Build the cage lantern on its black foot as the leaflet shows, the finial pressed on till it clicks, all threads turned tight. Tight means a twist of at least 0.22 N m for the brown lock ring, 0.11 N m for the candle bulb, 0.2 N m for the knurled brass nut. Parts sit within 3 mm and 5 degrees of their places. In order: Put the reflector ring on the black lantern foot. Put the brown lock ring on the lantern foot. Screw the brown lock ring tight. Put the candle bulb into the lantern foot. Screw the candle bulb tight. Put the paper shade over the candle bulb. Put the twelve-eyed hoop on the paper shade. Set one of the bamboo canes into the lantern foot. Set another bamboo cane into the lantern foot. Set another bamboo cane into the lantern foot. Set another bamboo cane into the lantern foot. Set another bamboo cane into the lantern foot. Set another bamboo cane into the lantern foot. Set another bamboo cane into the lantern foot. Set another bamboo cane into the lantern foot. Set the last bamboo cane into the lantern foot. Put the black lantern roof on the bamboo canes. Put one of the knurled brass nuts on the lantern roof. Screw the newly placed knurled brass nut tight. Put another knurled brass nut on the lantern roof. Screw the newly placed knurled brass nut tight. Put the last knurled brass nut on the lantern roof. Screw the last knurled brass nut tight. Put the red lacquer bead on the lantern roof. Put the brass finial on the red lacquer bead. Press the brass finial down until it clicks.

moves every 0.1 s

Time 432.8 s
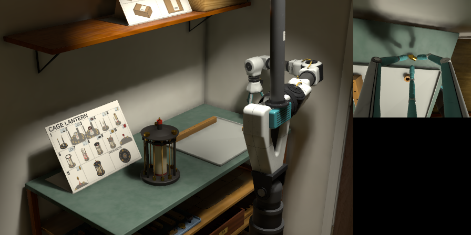C522 R608760883509600499544495410031t500478699i519512699m481511699e659675815

hold
hold
R500502497503503504500
R501506496506507508500
R502515496508509510500
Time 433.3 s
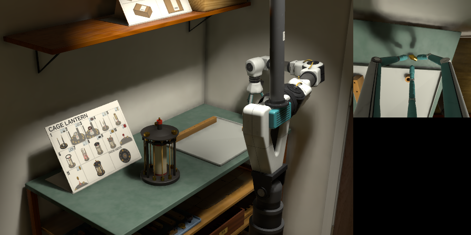C522 R607761883506600502541499409031t500478699i519512699m481511699e662676814

R501523496507508510500
R500527497
R500525498502502504500
R500515499
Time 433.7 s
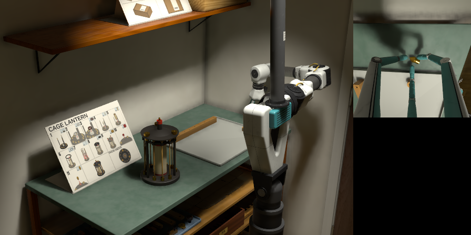C522 R607768883498600507534508406031t500478699i519512699m481511699e667680811

hold
R500501498
hold
hold
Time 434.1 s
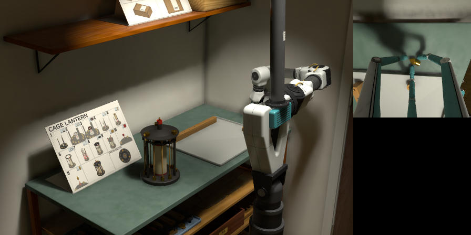C522 R607771883497600508534509406031t500478699i519512699m481511699e667680811

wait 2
Rt500501500i498498500m502499500
Rt500503500i496497500m504498500
hold
Rt500503500i496498500m504498500
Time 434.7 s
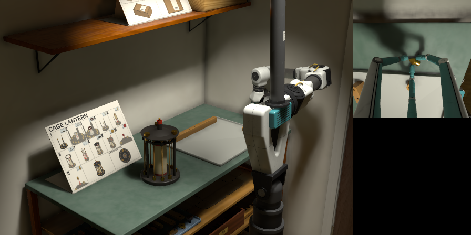C522 R607771883497600508534509406023t500481699i516509699m485509699e668680811

Rt500503500i496498500m504498500
Rt500503501i496498500m504498500
Rt500503501i501500500m500501500
Rt500501500i496498499m504498499
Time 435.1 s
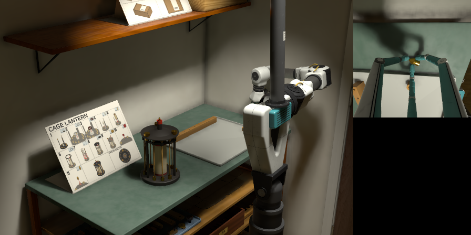C522 R607771883497600508534509406020t500483700i515508700m486508700e668680811

Rt500505498i490495497m509495497
Rt500507497i487493496m512493496
Ri489494496
hold
R500496498m511495496
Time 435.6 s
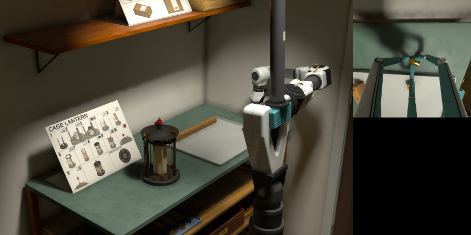C522 R607771883497600508534509406018t500484699i513508700m487507700e668680811

R500487498
R498476496500499500500
R490466488497494500500
R481461477494488500500
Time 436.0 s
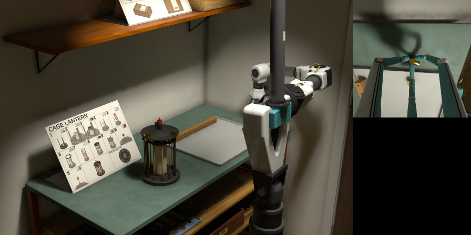C522 R606766882497600507536508407018t500484699i513508700m487507700e668680810

R469460466490480501500
R461463457487475501500
R456465452485472503500
R454467449485471504500
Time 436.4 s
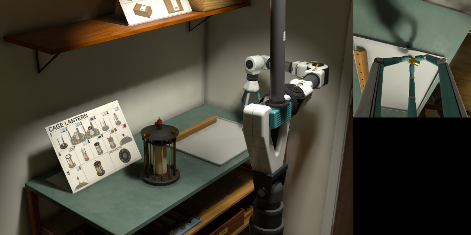C522 R597755871495600496554499416018t500484699i513508700m487507700e664677813

R454467449485471506500
R455467449485471507500
R455468449485471508500
R454468449485471510500
